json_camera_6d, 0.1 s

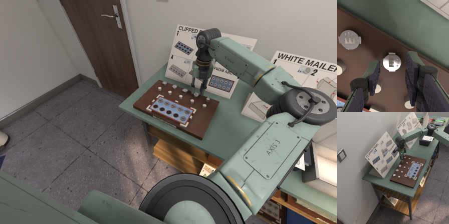R 151 -113 681, 0 65 76, 100 0 0, 34. Base. Camera 517, 0 -64 -77
{"arm": {"position": [0.151, -0.113, 0.681], "rotation": [0.003, -0.764, 0.645, 1.000, 0.001, -0.004], "gripper": 0.034}, "base": [0.000, 0.000, 0.000]}

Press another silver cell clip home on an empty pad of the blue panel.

{"arm": {"position": [0.150, -0.107, 0.688], "rotation": [0.003, -0.764, 0.645, 1.000, 0.000, -0.004], "gripper": 0.034}, "base": [0.000, 0.000, 0.000]}
